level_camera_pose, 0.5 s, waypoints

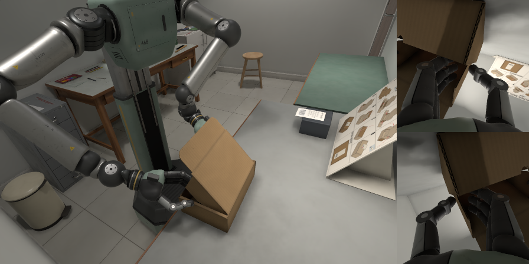R -69 515 408, 93 35 -11, 20 -24 95, 23, tips 0 -23 145, 23 18 147, 0 18 147, -23 18 147. L 45 516 604, 55 35 -75, 73 23 64, 20, tips 0 21 144, 23 -18 147, 0 -17 146, -23 -19 147. Base. Camera 1388, -5 58 81, 100 9 0
R483629352593535489520476595023t500500500i500500500m500500500r500500500 L511629401555535425573523564020t500500500i500500500m500500500r500500500 B500500500

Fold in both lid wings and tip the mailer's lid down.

R474623354593534489520477595020t500503500 L505624408555535425573523564020t500499500
